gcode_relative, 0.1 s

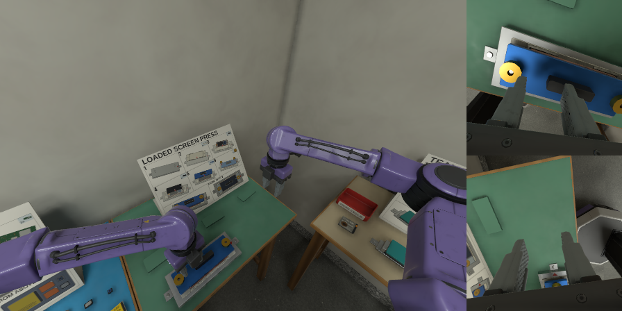R 510 -291 176, 0 0 -100, -93 -38 0, 44. L 386 26 82, 1 -1 -100, 50 -87 1, 45. Base. Camera 133 -26 670, 75 -24 -62, -30 -95 0

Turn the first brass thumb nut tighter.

T2 G91 G1 X-2.3 Y5.5 Z-8.8 A0.1 B-0.1 C0.5 S44.9
